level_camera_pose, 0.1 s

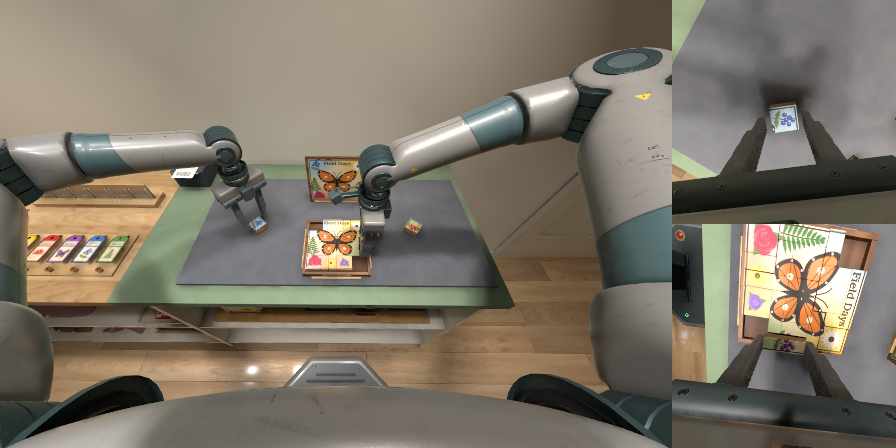R 81 536 350, 0 100 0, 1 0 100, 64. L -253 549 442, 0 100 0, 68 0 73, 56. Base. Head 0 52. Camera 607, 0 79 61, 100 0 0
R520634338500600500501500600064 L437637360500600500568500573056 B500500500 E500500

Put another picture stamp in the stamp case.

R519636339500600500501500600054 L437639360
